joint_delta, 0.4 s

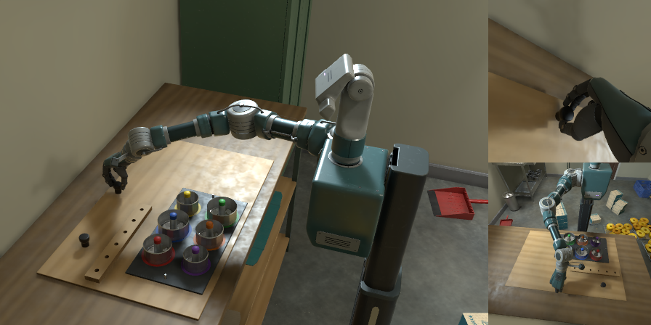R joints 82 23 -96 51 -120 54 -125, 772 -159 41, 0 0 -100, 97 -24 0, 25, tips 15 24 124, 24 65 125, 6 64 126, -10 40 66, -21 39 60. Torso joints 696. Base. Camera 20 1081 1135, 21 -79 -58, -96 -28 4

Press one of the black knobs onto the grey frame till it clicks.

R522513504527507524500488t501512497i499494499m500495497r500500499l500500499 B500500500
